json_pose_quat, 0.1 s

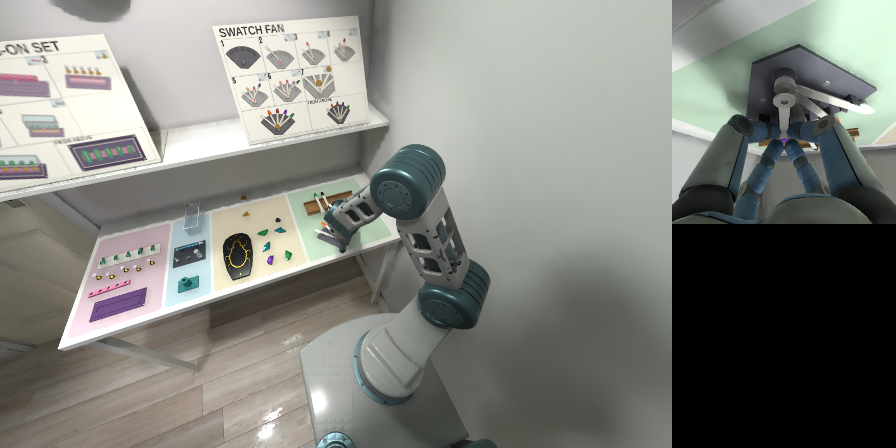R 555 -59 45, 61 -20 -77, 74 49 45, 14, tips 0 -18 156, 18 0 157, 0 14 156, -14 0 155. Base. Camera 13 140 726, 61 -19 -77, -30 -95 0
{"arm": {"position": [0.555, -0.059, 0.045], "rotation": [0.330, 0.497, 0.798, 0.079], "gripper": 0.014, "thumb": [0.000, -0.018, 0.156], "index": [0.018, 0.000, 0.157], "middle": [0.000, 0.014, 0.156], "ring": [-0.014, 0.000, 0.155]}, "base": [0.000, 0.000, 0.000]}

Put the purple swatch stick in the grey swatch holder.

{"arm": {"position": [0.556, -0.058, 0.040], "gripper": 0.012, "thumb": [0.000, -0.016, 0.155], "index": [0.014, 0.000, 0.155]}}
